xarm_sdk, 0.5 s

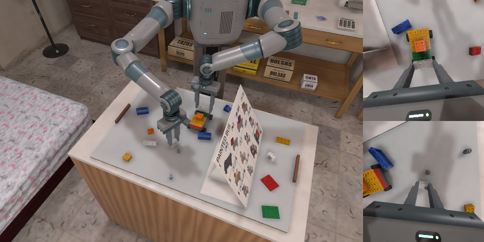R 700 -236 908, 0 0 -100, 65 -76 0, 31. L 518 -85 942, 1 -1 -100, -40 -92 0, 62. Base. Camera 1431 -173 1876, -66 -2 -75, -1 100 -2
right.set_servo_cartesian([700.0, -236.5, 907.9, 179.9, 0.1, 40.6])
right.set_gripper_position(204)
left.set_servo_cartesian([517.7, -85.2, 942.4, 179.9, -0.5, -23.8])
left.set_gripper_position(414)
base.move(0.0, 0.0, 0.0)

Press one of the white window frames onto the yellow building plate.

right.set_servo_cartesian([699.3, -245.4, 935.3, 180.0, 0.1, 40.1])
right.set_gripper_position(0)
left.set_servo_cartesian([517.4, -84.5, 924.8, 180.0, -0.3, -23.7])
left.set_gripper_position(348)
